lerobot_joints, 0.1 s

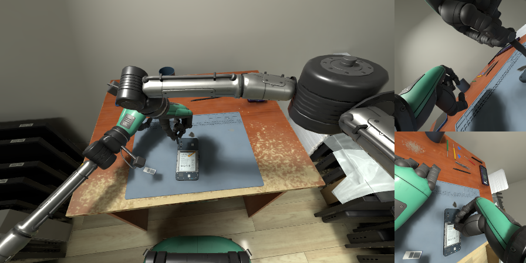R joints 91 2 -94 87 63 -106 113, 445 67 851, -24 -6 -97, 82 -54 -17, 0, tips 16 36 125, 21 47 122, 4 52 123, -9 33 67, -19 34 62. L joints 4 39 -20 109 -20 -3 45, 555 162 823, 74 -24 -63, -53 37 -76, 11, tips 17 -29 106, 18 -65 108, 7 -44 74, -10 -40 66, -21 -39 60. Torso joints 218. Base. Head 0 44. Camera 148 0 1259, 60 0 -80, 0 -100 0
{"right_j1.pos": 91.4, "right_j2.pos": 1.9, "right_j3.pos": -94.3, "right_j4.pos": 87.0, "right_j5.pos": 62.7, "right_j6.pos": -105.9, "right_j7.pos": 112.7, "right_grip.pos": 0, "right_thumb_x.pos": 15.5, "right_thumb_y.pos": 36.1, "right_thumb_z.pos": 124.9, "right_index_x.pos": 21.0, "right_index_y.pos": 47.3, "right_index_z.pos": 122.1, "right_middle_x.pos": 4.2, "right_middle_y.pos": 51.6, "right_middle_z.pos": 123.0, "right_ring_x.pos": -8.7, "right_ring_y.pos": 32.9, "right_ring_z.pos": 67.0, "right_little_x.pos": -19.5, "right_little_y.pos": 33.8, "right_little_z.pos": 62.3, "left_j1.pos": 4.2, "left_j2.pos": 38.6, "left_j3.pos": -19.7, "left_j4.pos": 109.4, "left_j5.pos": -19.6, "left_j6.pos": -3.2, "left_j7.pos": 45.3, "left_grip.pos": 11, "left_thumb_x.pos": 17.4, "left_thumb_y.pos": -28.6, "left_thumb_z.pos": 106.3, "left_index_x.pos": 17.8, "left_index_y.pos": -64.8, "left_index_z.pos": 107.8, "left_middle_x.pos": 6.5, "left_middle_y.pos": -43.6, "left_middle_z.pos": 74.0, "left_ring_x.pos": -9.6, "left_ring_y.pos": -40.1, "left_ring_z.pos": 65.9, "left_little_x.pos": -20.9, "left_little_y.pos": -39.2, "left_little_z.pos": 59.7, "t1.pos": 217.8, "forward.pos": 0.0, "left.pos": 0.0, "turn_left.pos": 0.0, "pan.pos": 0.1, "tilt.pos": 43.9}

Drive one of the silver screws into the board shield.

{"right_j1.pos": 93.8, "right_j2.pos": 0.4, "right_j3.pos": -96.6, "right_j4.pos": 84.2, "right_j5.pos": 68.1, "right_j6.pos": -105.8, "right_j7.pos": 119.5, "right_grip.pos": 0, "right_thumb_x.pos": 14.8, "right_thumb_y.pos": 41.0, "right_thumb_z.pos": 123.5, "right_index_x.pos": 20.8, "right_index_y.pos": 45.9, "right_index_z.pos": 120.9, "right_middle_x.pos": 4.4, "right_middle_y.pos": 50.0, "right_middle_z.pos": 122.5, "right_ring_x.pos": -8.8, "right_ring_y.pos": 32.0, "right_ring_z.pos": 67.8, "right_little_x.pos": -19.0, "right_little_y.pos": 33.4, "right_little_z.pos": 62.5, "left_j1.pos": 4.2, "left_j2.pos": 38.7, "left_j3.pos": -19.7, "left_j4.pos": 109.4, "left_j5.pos": -19.6, "left_j6.pos": -3.3, "left_j7.pos": 45.3, "left_grip.pos": 12, "left_thumb_x.pos": 17.3, "left_thumb_y.pos": -28.0, "left_thumb_z.pos": 106.5, "left_index_x.pos": 18.0, "left_index_y.pos": -64.7, "left_index_z.pos": 107.8, "left_middle_x.pos": 6.5, "left_middle_y.pos": -43.7, "left_middle_z.pos": 74.2, "left_ring_x.pos": -9.6, "left_ring_y.pos": -40.0, "left_ring_z.pos": 65.8, "left_little_x.pos": -20.6, "left_little_y.pos": -39.3, "left_little_z.pos": 59.8, "t1.pos": 217.1, "forward.pos": 0.0, "left.pos": 0.1, "turn_left.pos": 0.0, "pan.pos": 0.2, "tilt.pos": 43.9}
